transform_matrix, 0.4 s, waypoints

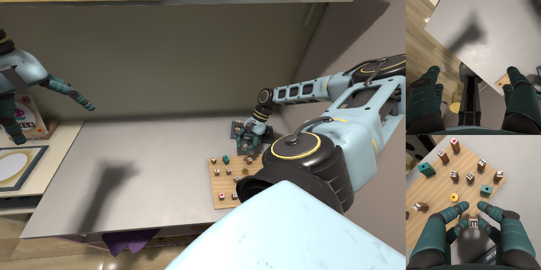R 256 -487 903, 1 47 -88, 100 -2 0, 13, tips 19 -15 131, 19 14 131, -19 15 131, -19 -16 131. L 513 -31 1225, 0 0 -100, 0 -100 0, 112, tips 19 66 131, 19 -66 131, -19 -66 131, -19 66 131. Base. Camera 106 -60 1460, 44 -48 -76, -74 -68 0
right matrix: 0.017 1.000 0.005 0.256 0.880 -0.018 0.474 -0.487 0.474 -0.004 -0.881 0.903; gripper: 0.013; thumb: 0.019 -0.015 0.131; index: 0.019 0.014 0.131; middle: -0.019 0.015 0.131; ring: -0.019 -0.016 0.131
left matrix: 1.000 0.000 -0.002 0.513 0.000 -1.000 0.002 -0.031 -0.002 -0.002 -1.000 1.225; gripper: 0.112; thumb: 0.019 0.066 0.131; index: 0.019 -0.066 0.131; middle: -0.019 -0.066 0.131; ring: -0.019 0.066 0.131
base: 0.000 0.000 0.000

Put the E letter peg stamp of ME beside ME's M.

right matrix: 0.345 0.921 0.180 0.293 0.811 -0.389 0.436 -0.532 0.472 -0.004 -0.881 0.903; thumb: 0.019 -0.014 0.131; index: 0.019 0.015 0.131; middle: -0.019 0.012 0.130; ring: -0.019 -0.012 0.130
left matrix: 1.000 0.000 -0.001 0.513 0.000 -1.000 0.001 -0.031 -0.001 -0.001 -1.000 1.225
